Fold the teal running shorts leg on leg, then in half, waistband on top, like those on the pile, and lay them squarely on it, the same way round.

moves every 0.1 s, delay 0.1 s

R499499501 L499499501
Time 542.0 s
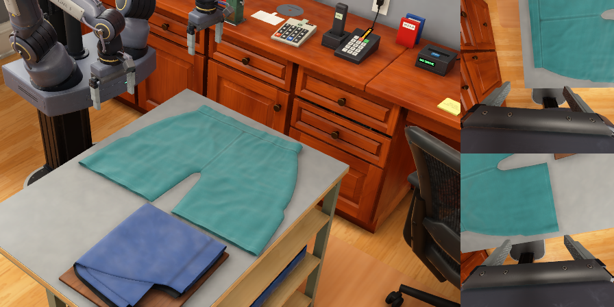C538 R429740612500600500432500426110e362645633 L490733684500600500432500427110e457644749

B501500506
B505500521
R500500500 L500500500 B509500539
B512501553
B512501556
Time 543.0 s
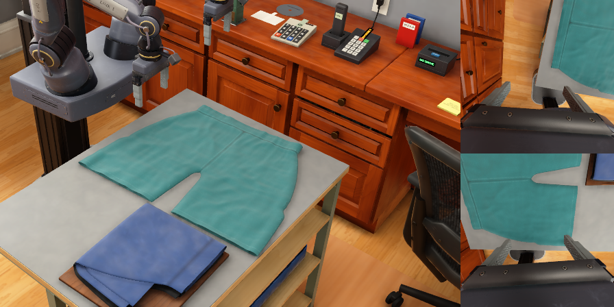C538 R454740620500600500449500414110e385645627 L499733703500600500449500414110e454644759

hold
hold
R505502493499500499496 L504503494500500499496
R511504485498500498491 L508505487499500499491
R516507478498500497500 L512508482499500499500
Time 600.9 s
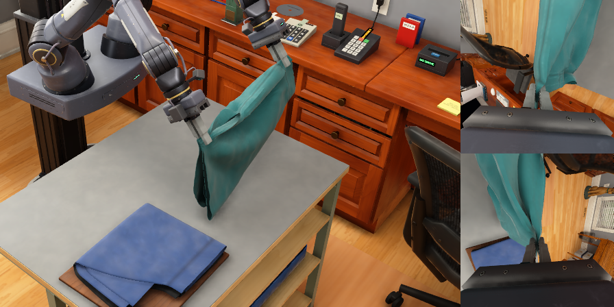C538 R495730553551579466567439458006e428663639 L550721637552579467434562542008e481665725

R490509507 L490508508
R489508508 L489508508
R487508509 L487508509
R485508509 L485507510
R483507510 L484507511
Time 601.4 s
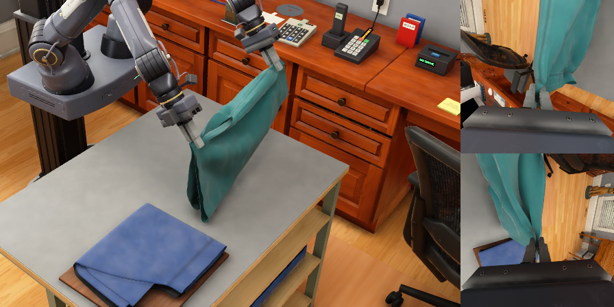C538 R490736557551579466567439458006e424659641 L544726641552579467434562542008e478661729

R483506511 L483507511
R483507512 L482507511
R482508512 L482508512
R482508512 L483508512
R483510511 L483510512
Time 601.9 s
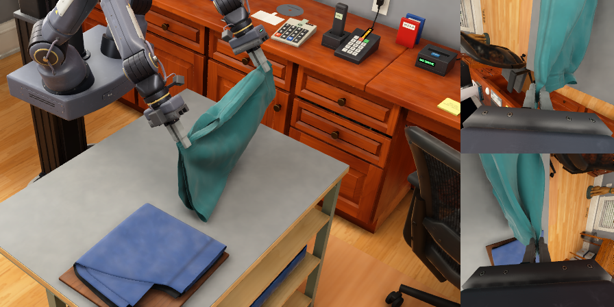C538 R482740562552579466567438458006e419655642 L536730646552579467434562542008e475657733

R484511511 L484510511
R484512510 L485512511
R484514510 L485513510
R485515509 L485515510
R485516509 L485516510
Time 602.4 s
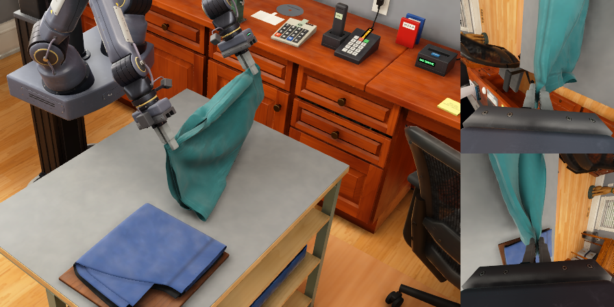C538 R473747567551579466567438458006e411651639 L527738652552579467434562542008e470653735

R486516509 L486516510
R486517510 L486516510
R486516510 L486516509
R486515509 L486515509
R486514508 L486515509
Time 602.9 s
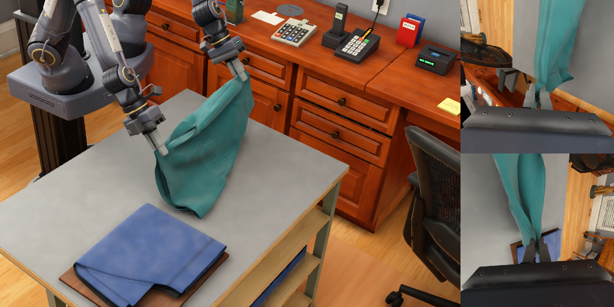C538 R466756572551579466567438458006e402650629 L520747656552579467434562542008e468652734

R485514510e489502486 L486513510
R484514511 L485513510
R485513512 L485513511
R484512511 L484513511500500501500
R483511511 L484511511
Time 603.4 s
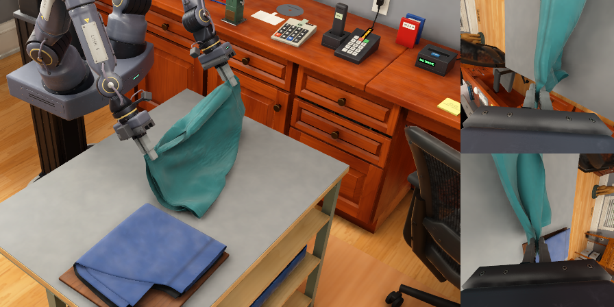C538 R458764577552579466567438458006e404651630 L512754661552579467434562542008e466651732

R483510511500500499500 L484510511
R483510511 L484510511501500501500
R482511512499500499500 L484511512
R483511511 L484511511
R484510510 L483512512500500501500
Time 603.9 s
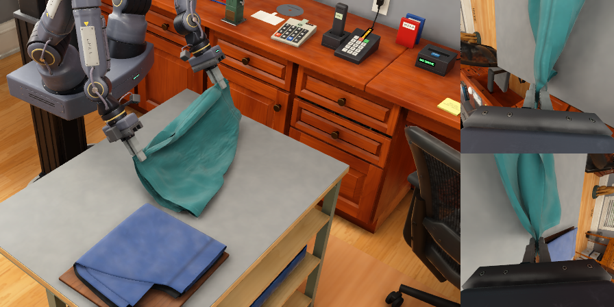C538 R449770582552578466566437458006e412653634 L504760666551580468433560543008e466651732

R485511510 L482513512501500501500
R486512510 L482514512501500501500
R486512509499500499500 L481516513501500501500
R487512508 L480518514501500502500
R488512508 L480519513501500502500
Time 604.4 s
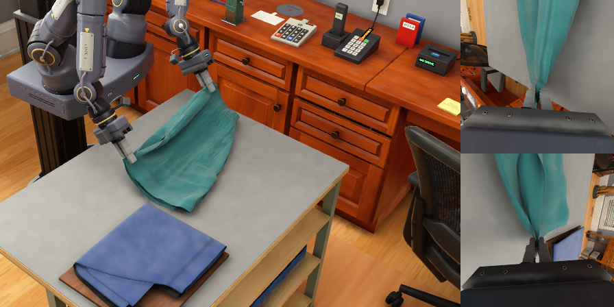C538 R442776587553577465565436459006e419658633 L495768672549581469431558544008e468653730

R489512508500500499500 L481520513501500502500
R489512508 L481520513
R490512507 L481519512501500501500
R491510506 L484518511501500501500
R491510506 L486517510501500501500
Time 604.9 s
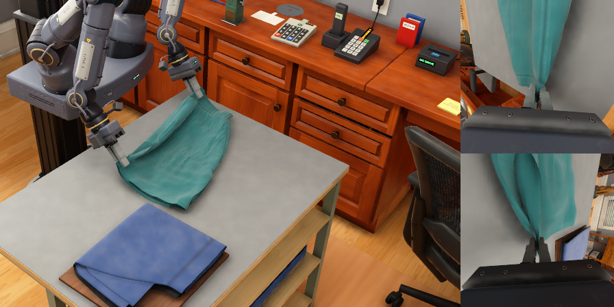C538 R437782590554577465565436459006e424664629 L486778678547583470430556544008e473658725

R492510506 L487516509501500501500
R492510506 L488516508
R493508505 L490514507500500501500
R493507504 L491513506500500501500
R495505503 L493509505
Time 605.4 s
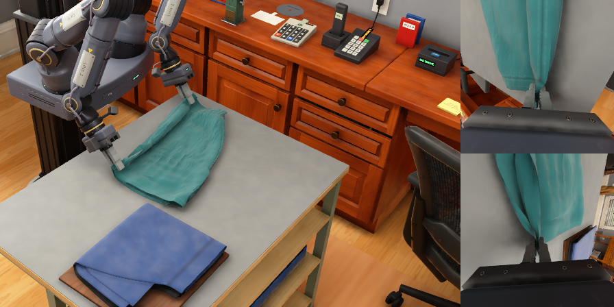C538 R433788593554577465565436459006e430672625 L479787682545584471429554545008e481668717

hold
hold
hold
hold
R500499501500500499506 L499500501501500500510
R499498501500500499514 L499500502501500500514
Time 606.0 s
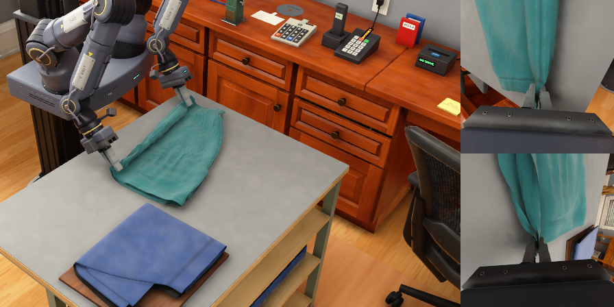C538 R432789593554577465565436459006e430673624 L478789683545584471429554545008e481669716

R497499502 L497500503501500501500
R496499503500500500512 L496500504501500503510
R495499504501500501500 L495499504502501504500
R494499505502500503503 L494499505503500504504
R493500505503500504500e498493506 L492499505504500505500
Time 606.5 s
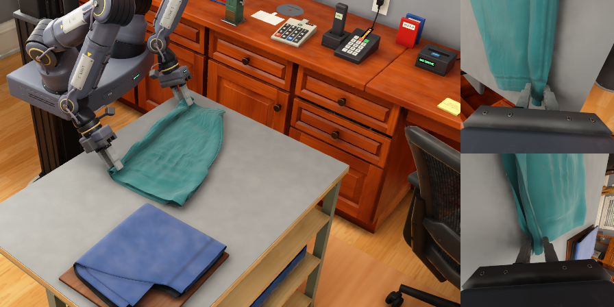C538 R430789594553577466565437458027e429672624 L476789685542587474427549547029e480667718

R492500506503500505500e497493507 L491500506504500506500
R491500506504500506500e495490507 L491500507504500507500
R490499507505500507503 L489499507505500507500
R489499508505500507500 L489498507505500507500
R487499508505500508500 L488498508505500508504
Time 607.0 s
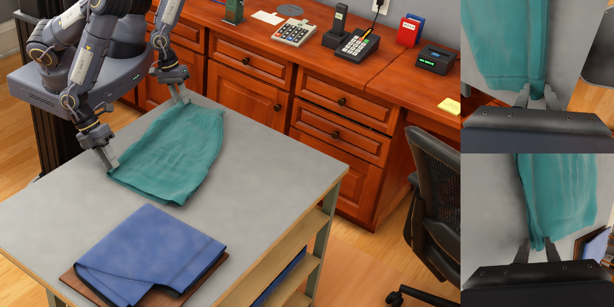C538 R426789598545585472571447454030e426667627 L471789688531593481422537550029e476662720

R488498508505500508500 L489498508505500508500
R491495507505500507505 L490496506505500507506
R492491507504500507500 L492491505504500507500
R493486506504500506503 L492486504504500506500
R496484505504500506500 L494485502503500505500
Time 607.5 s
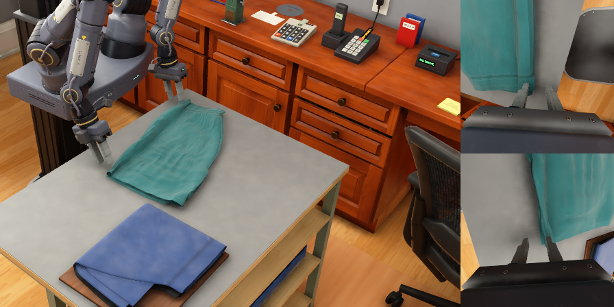C538 R421787601533592479578461450038e415656631 L466786691518598489418521553035e469656723

R498485505504500505500e457477501 L496485500503500505504
R499488508506499505500e457482496 L499487500503500504500
R499489504504500505500e458487493 L499488500502500503500
R503487496500500503504e477491503 L498489499502500503500
R504486496500500503500e508494522 L499488498502500503500
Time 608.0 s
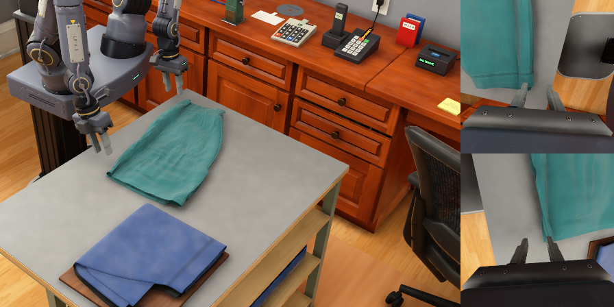C538 R420780603524596486581472448042e395647630 L465779690511599493417513554039e469653732

R502487501502500504500e526496535 L500488499502500503504
R501487502503500505500e528499536 L500488499501500503500
R502488501502500504503e523501531 L500488497501500502500
R502489501502500503500e518502525 L500489497501500501500
R502490500502501503500e514502520 L500490497
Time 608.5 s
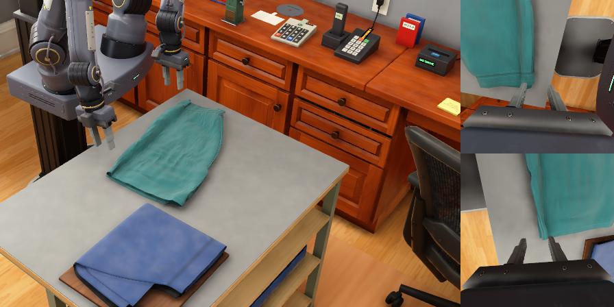C538 R422773602518598489583479448045e406647647 L465773689506600496416507554043e469652738

R503491500e512502516 L500491498500500501500
R503494500501500501500e508502510 L500494498500500501503
Re504502505
hold
R499499500
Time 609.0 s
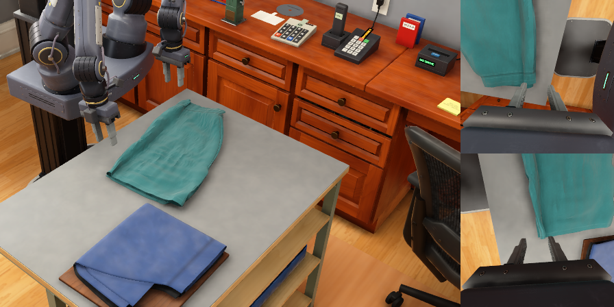C538 R423770602515598491583482447045e409648652 L465770688505600497416506554043e469652740

hold
L500499501
hold
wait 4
L499500499
hold
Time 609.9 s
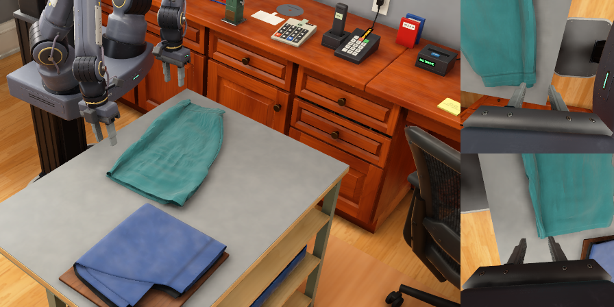C538 R423770602515598491583482447045e409647652 L465770688505600496416506554046e469652740

hold
hold
R505498499499497501503 L498499497500496500503
R511497498499493502505 L497498494500493500505
R516497498499490502500 L496497491500491500500
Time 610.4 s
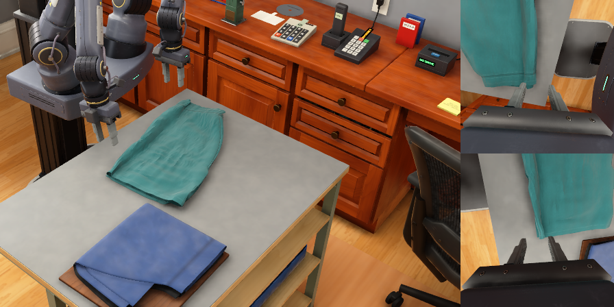C538 R424769602515598490585482450045e410648652 L465770686505600497414506551046e469652739

R518497497499489502508 L495497490500489501508
R520496497499488502500 L494497488500488501500
R522495497499487502508 L494497486500487501503
R524496498499486502500 L493497485499486501500
R526496498499485503504 L493497483499484501504
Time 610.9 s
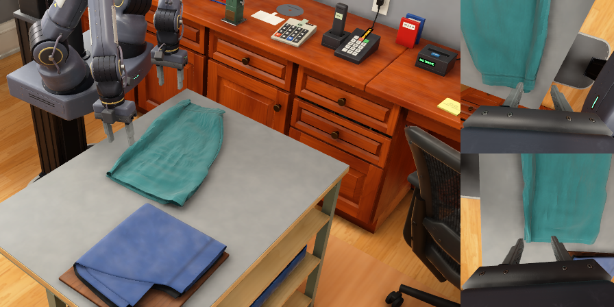C538 R437768600512599492595486472057e417651656 L462769679504600498404505529057e467652733

R526496499499484503500 L493497482500483501500
R528496500499483502504 L493497481500483501504
R528497501499482502500 L493498480500482500500
R529498501499481503503e510507498 L493498479499481501503
R530498502499481503500 L493498479499481501500
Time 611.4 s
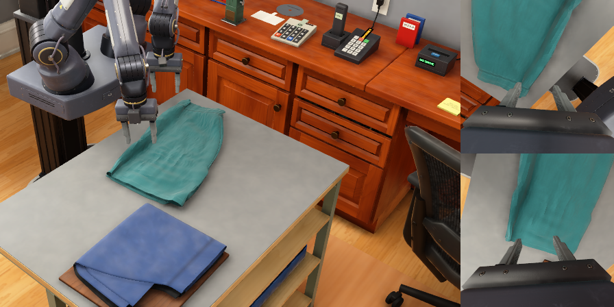C538 R450766600510599493600490500068e422654657 L459768670504600499400504500068e466653726

R530498503499481502504 L493499479500481501504
R529499504500480502500 L492499478500480501500
R529500505500480503503e515512500 L492500478500480501503
R527501505500481502500e517514504 L493500478499481501500
R527502506500481502503e518517507 L494501479499481501503
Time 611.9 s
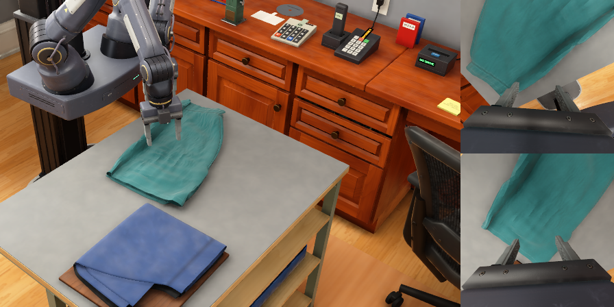C538 R467766602506600496592496539075e430661658 L456767657502600499408501461075e462655714

R526502506500482502500e516516504 L494502480500482500500
R524503507500483502500 L494502480500483500500
R523503507500483502500 L494503480500483501500
R521504507501484501505e511513499 L495504482500484501504
R520505507501486501500 L496504484500486500500
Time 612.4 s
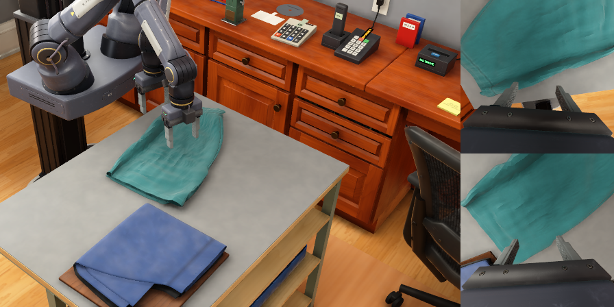C538 R480768605503600498575499566083e437668659 L453769646501600500425500434082e458659704

R516505506500488501500 L496504486500488500500
R510502504500493500500 L497502492500493500500e507507494
R503500502500497500500 Le519509501
L500500501e526511505
Le526513505
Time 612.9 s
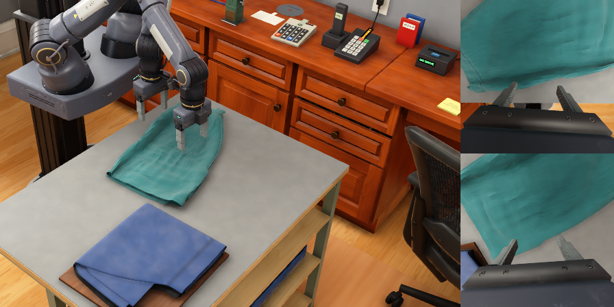C538 R485770607502600498567500574083e439671658 L452771642501600501433501426082e462663702

Le527515505
Le526517505
R501500501500499500500 L499500499500499500500e523517503
R506503503500495500500 L498502494500495500500e511513497
R509504505500493501500e508510501 L497504492500493501500e503509493
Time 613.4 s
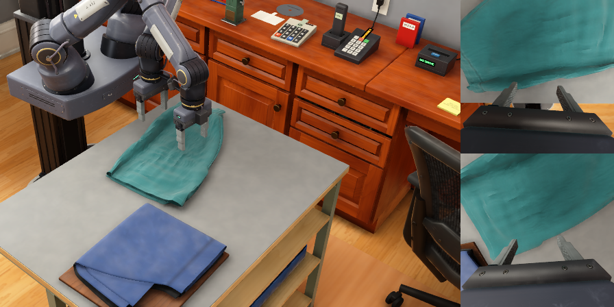C538 R486770607502600498566500575083e439671658 L452771641501600500434501425082e473669704

R506503503500495501500e507509502 L498503494500495500500e505509495
Re504504501 Le511511500
R500500501500500500503 L499500500500499500503e512511501
R504502503500497500500 L498502497500497500500e507509498
R507505504501495500500 L498504494500495500500e502508494
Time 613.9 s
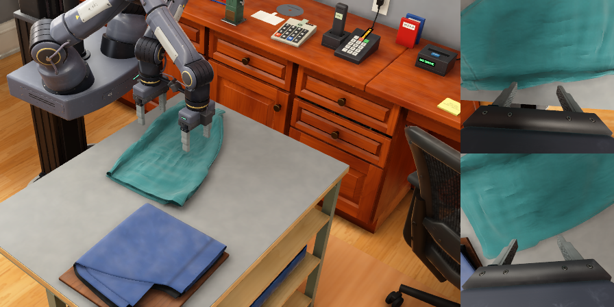C538 R489772609501600499560500580083e441674659 L452772639500600501440501420082e477676702

R505504503501496500500 L498504496500496500500e504509496
Le509512500
Le512513502
R502501501500498500500 L499501498500498500500
R504504502500496500500 L499504496500496500500
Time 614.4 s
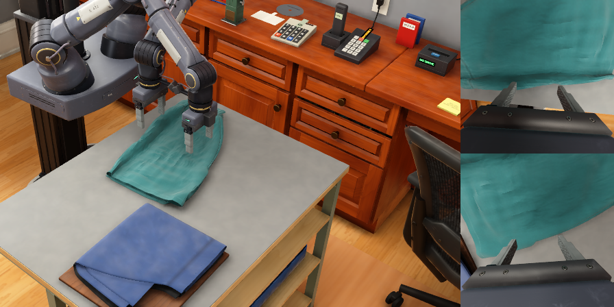C538 R490773609501600500556500583086e442675658 L451774637500600501444501417085e480681701

R505506503500496500500 L499506495500496500500
R504506503500497500500 L498506497500497500500
R502506502500498501500 L499506498499498500500
R501506501500498500500 L499505498499498500500
R501505501 L500505499
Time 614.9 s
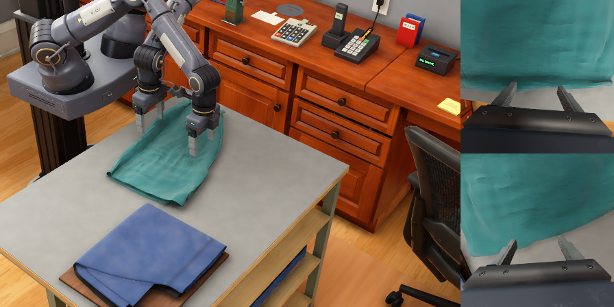C538 R492777610500600500552500586086e444677658 L451777635500600500448500415085e479682699

R500504501 L499504500
hold
hold
L500500500
hold
hold
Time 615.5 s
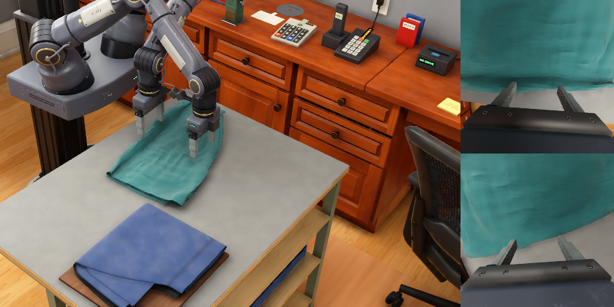C538 R493778610501600500551500586086e444678657 L451778635500600500449500414085e479683698

R499501500 L501501500
R499502501500500501500 L504503498
R499503501 L506506496e505510498
R499504501 L507507496
R499505501 L507507496
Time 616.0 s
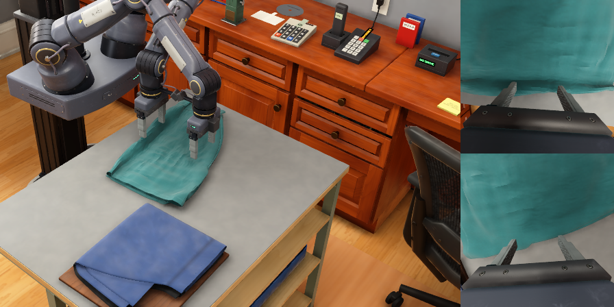C538 R493779610500600500551500586086e445679657 L453780634500600500449500414085e481686697

R499505501 L506508496
R499506500 L505509496
R499506500 L505509497
R499506501 L503510499
R499507501 L501509499
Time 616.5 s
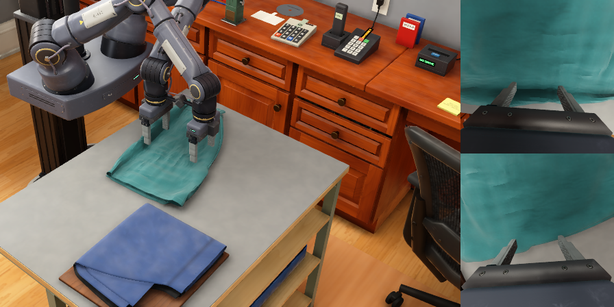C538 R492783610500600500551500586086e446681657 L456785632500600500449500414085e481689696

R499507501 L499508500
R499507500 L498507502
R499507500 L496507504
R499507501 L494505504
R499506501 L492504505
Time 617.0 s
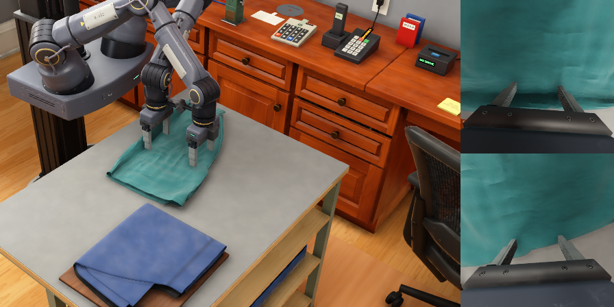C538 R492787610500600500551500586086e447683656 L456790632500600500449500414085e481691694

R499505501 L491503506
R499505501 L491502506
R500505501 L491501506
R499504501 L492500506
R499503501 L493500505
